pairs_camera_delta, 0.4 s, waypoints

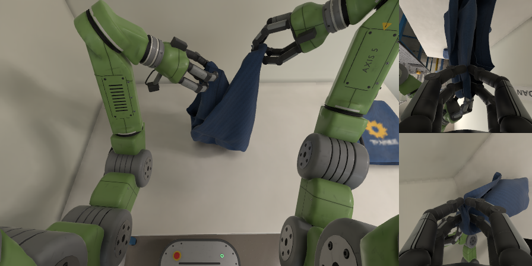R 159 -217 497, -65 7 76, 58 69 44, 0, tips 19 -9 146, 18 6 144, -18 9 145, -18 -10 146. L 24 -145 501, 76 13 64, -32 -78 54, 0, tips 18 10 144, 18 -5 142, -18 -8 143, -18 8 144. Base. Head 0 56. Camera 740, 0 -56 -83

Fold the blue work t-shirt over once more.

R: position x=+7 y=+1 z=-6 rotation rx=+0.1 ry=+1.6 rz=+4.1 thumb thumb_x=+0 thumb_y=+24 thumb_z=-14 index index_x=+0 index_y=-30 index_z=-20 middle middle_x=+0 middle_y=-34 middle_z=-21 ring ring_x=+0 ring_y=+35 ring_z=-22 | L: position x=-19 y=-7 z=-7 rotation rx=-1.5 ry=-2.5 rz=-5.2 thumb thumb_x=+0 thumb_y=-20 thumb_z=-11 index index_x=+0 index_y=+25 index_z=-15 middle middle_x=+0 middle_y=+29 middle_z=-17 ring ring_x=+0 ring_y=-29 ring_z=-17 | base forward=+0 left=+0 turn_left=+0.0 | head pan=-0.1 tilt=+0.0
